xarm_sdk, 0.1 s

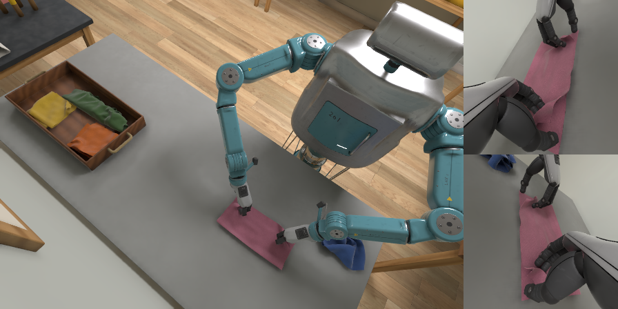R 515 -145 821, -2 -3 -100, 57 82 -3, 34, tips 15 22 124, 21 72 125, 4 71 125. L 516 76 822, -3 2 -100, -74 67 3, 42, tips 15 -18 124, 21 -75 125, 4 -75 126. Base. Camera 856 -88 1792, -45 -20 -87, -58 80 12
right.set_servo_cartesian([515.5, -144.5, 820.5, -178.0, 0.0, 145.1])
right.set_gripper_position(305)
right.move_thumb(15.0, 22.0, 124.4)
right.move_index(20.7, 71.6, 125.3)
right.move_middle(4.0, 71.3, 125.3)
left.set_servo_cartesian([515.9, 76.0, 821.9, 178.0, 0.0, -132.2])
left.set_gripper_position(374)
left.move_thumb(15.0, -18.0, 124.3)
left.move_index(21.1, -75.2, 125.2)
left.move_middle(4.4, -75.3, 125.6)
base.move(0.0, 0.0, 0.0)

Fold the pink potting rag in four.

right.set_servo_cartesian([514.6, -144.5, 837.5, -178.0, 0.0, 145.0])
right.set_gripper_position(355)
right.move_thumb(15.0, 19.5, 124.4)
right.move_index(20.7, 74.0, 125.3)
right.move_middle(4.0, 74.2, 125.3)
left.set_servo_cartesian([515.9, 77.1, 837.9, 178.0, 0.0, -132.2])
left.set_gripper_position(379)
left.move_thumb(15.0, -18.1, 124.3)
left.move_index(21.0, -75.7, 125.1)
left.move_middle(4.5, -75.1, 125.2)
base.move(0.0, -0.2, 0.0)
